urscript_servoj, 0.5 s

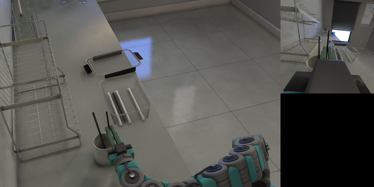R joints -20 8 -30 14 -40 30 94, 577 274 906, 74 -67 4, -67 -74 0, 5. Torso joints 202. Camera 149 897 1699, 34 -69 -64, -90 -44 0
servoj([-0.3465, 0.1350, -0.5152, 0.2450, -0.6993, 0.5271, 1.6399])
rq_move(238)
set_torso([0.202])

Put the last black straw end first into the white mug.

servoj([-0.3463, 0.1354, -0.5151, 0.2443, -0.6997, 0.5279, 1.6388])
rq_move(219)
